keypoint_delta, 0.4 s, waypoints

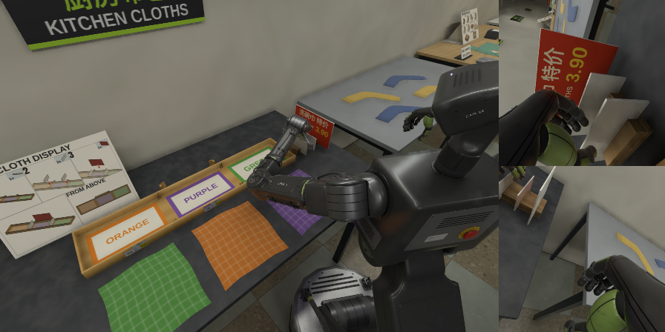R 650 560 816, -1 100 0, -35 0 94, 51, tips 14 14 124, 21 80 125, 4 80 125, -12 81 122, -27 83 110. L 217 676 978, -29 80 53, -82 8 -56, 28, tips 15 -25 124, 21 -69 125, 4 -69 125, -12 -69 122, -28 -72 109. Base. Camera 764, -1 66 75, 100 2 0

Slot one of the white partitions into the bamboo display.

R500500500t500500500i500501500m500500500r500500500l500500500 L501521500496501498503500503t500500500i500500500m500500500r500500500l500500500 B500500500
